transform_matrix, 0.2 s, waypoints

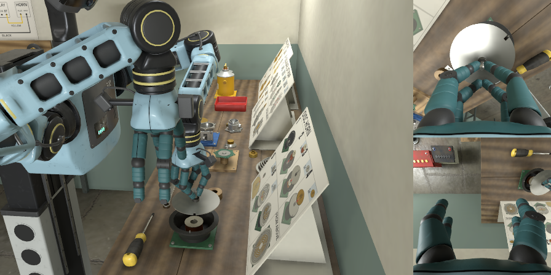R 359 -365 351, 0 0 -100, 0 100 0, 112, tips 19 -66 131, 19 66 131, -19 66 131, -19 -66 131. L 340 -50 120, -1 1 -100, -66 -75 0, 3, tips 19 9 131, 19 -10 132, -19 -6 130, -19 6 130. Base. Camera 504 -878 644, -13 90 -41, 99 13 -3
right matrix: -1.000 0.001 -0.001 0.359 0.001 1.000 0.001 -0.365 0.001 0.001 -1.000 0.351; gripper: 0.112; thumb: 0.019 -0.066 0.131; index: 0.019 0.066 0.131; middle: -0.019 0.066 0.131; ring: -0.019 -0.066 0.131
left matrix: 0.750 -0.661 -0.007 0.340 -0.661 -0.750 0.008 -0.050 -0.010 -0.001 -1.000 0.120; gripper: 0.003; thumb: 0.019 0.009 0.131; index: 0.019 -0.010 0.132; middle: -0.019 -0.006 0.130; ring: -0.019 0.006 0.130
base: 0.000 0.000 0.000

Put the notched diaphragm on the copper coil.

right matrix: -1.000 0.001 -0.002 0.359 0.001 1.000 0.002 -0.364 0.002 0.002 -1.000 0.351
left matrix: 0.664 -0.747 -0.005 0.339 -0.747 -0.664 -0.002 -0.060 -0.001 0.005 -1.000 0.092; gripper: 0.000; thumb: 0.019 0.002 0.129; index: 0.019 0.000 0.128; middle: -0.019 0.000 0.128; ring: -0.019 0.000 0.128
